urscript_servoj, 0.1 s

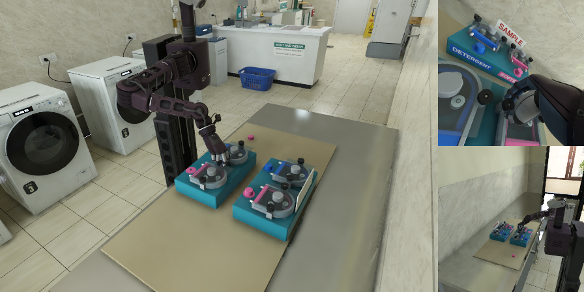R joints 99 99 -115 118 47 -56 64, 387 -449 111, 0 0 -100, 87 -49 0, 14, tips 7 26 103, 21 52 105, 6 54 105, -8 33 51, -17 33 47. Torso joints 741. Base. Camera 718 -1154 691, -36 76 -55, 92 40 -5
servoj([1.7234, 1.7251, -2.0072, 2.0577, 0.8218, -0.9721, 1.1215])
rq_move(210)
set_thumb([0.007, 0.026, 0.103])
set_index([0.021, 0.052, 0.105])
set_middle([0.006, 0.054, 0.105])
set_ring([-0.008, 0.033, 0.051])
set_little([-0.017, 0.033, 0.047])
set_torso([0.741])
set_base([0.000, 0.000, 0.0000])

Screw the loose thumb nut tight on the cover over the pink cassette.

servoj([1.7160, 1.6577, -2.0112, 2.0925, 0.7392, -1.1826, 1.4798])
rq_move(255)
set_thumb([0.014, 0.041, 0.099])
set_index([0.019, 0.045, 0.103])
set_middle([0.005, 0.045, 0.102])
set_ring([-0.009, 0.034, 0.051])
set_little([-0.018, 0.033, 0.045])
set_base([0.000, 0.000, -0.0005])
